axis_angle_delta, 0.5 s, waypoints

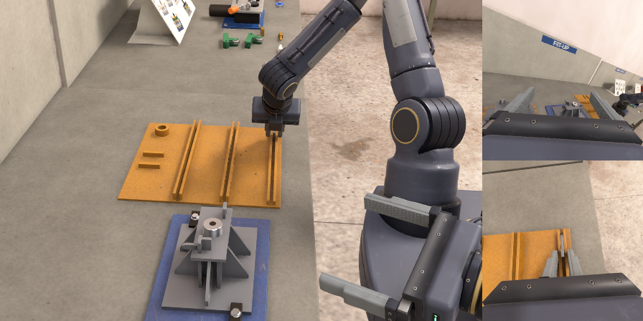R 355 -449 28, 2 -50 -87, -100 -1 -1, 19. L 261 309 323, 88 -47 -7, -44 -86 26, 110. Base. Camera 356 801 736, 5 -84 -54, -100 -7 2

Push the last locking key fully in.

right position: -0.1 0.0 0.0; gripper: 0.0
left position: 0.0 0.0 0.0
base: 0.0 0.0 0.0
